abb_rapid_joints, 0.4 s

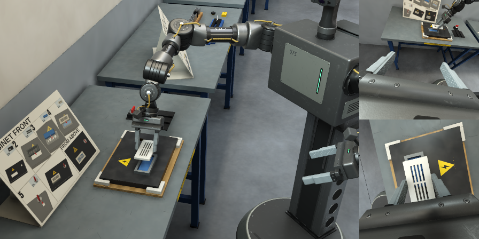R joints 98 27 -113 73 -48 10 -82, 702 -192 95, 31 31 -90, 70 -71 0, 57. L joints 50 79 -18 112 -64 26 -102, 500 387 318, 50 -70 -51, -82 -57 -2, 110. Torso joints 733. Base. Camera 1262 941 1050, -44 -71 -55, -85 53 -1
T_ROB_R: MoveAbsJ [98.3,26.6,-112.5,73.2,-47.8,10.3,-82.1], vmax, fine, tool0;
T_ROB_R: g_MoveTo 56.7;
T_ROB_L: MoveAbsJ [50.2,78.9,-18.3,112.1,-64.4,25.8,-101.6], vmax, fine, tool0;
T_ROB_L: g_MoveTo 110.0;
Set_torso [732.8];
Set_base [0.0,0.0,0.0];

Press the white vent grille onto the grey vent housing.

T_ROB_R: MoveAbsJ [95.7,22.0,-112.8,67.2,-46.4,10.7,-82.7], vmax, fine, tool0;
T_ROB_R: g_MoveTo 43.7;
T_ROB_L: MoveAbsJ [50.0,79.0,-18.3,112.1,-64.3,25.9,-101.6], vmax, fine, tool0;
